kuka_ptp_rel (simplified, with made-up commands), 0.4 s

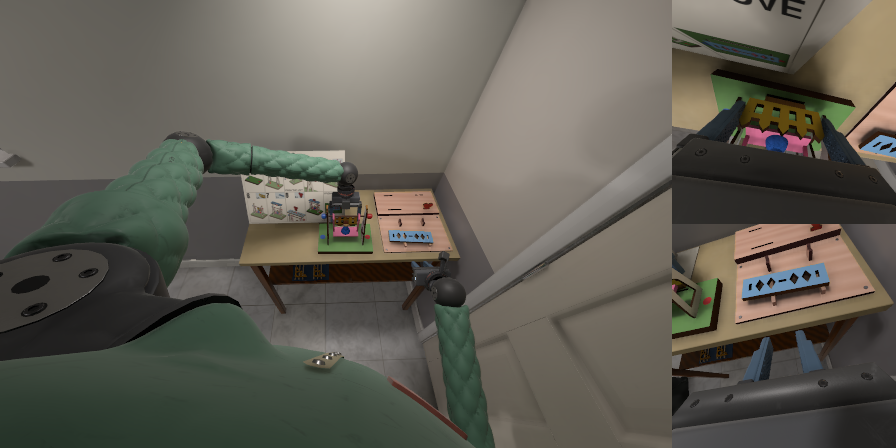R joints -10 13 -18 121 11 -57 -3, 616 -99 62, 70 32 -64, 42 -91 0, 33. L joints 68 46 -96 94 87 -74 71, 709 240 65, -24 -10 -97, 39 -92 0, 103. Torso joints 872. Base. Head 23 52. Camera 130 33 818, 56 24 -79, 39 -92 0

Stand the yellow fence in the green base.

L: PTP_REL {A1 -0.12, A2 -0.35, A3 -0.71, A4 -0.63, A5 -0.03, A6 0.81, A7 -0.23}
L: GRIP(93.1)
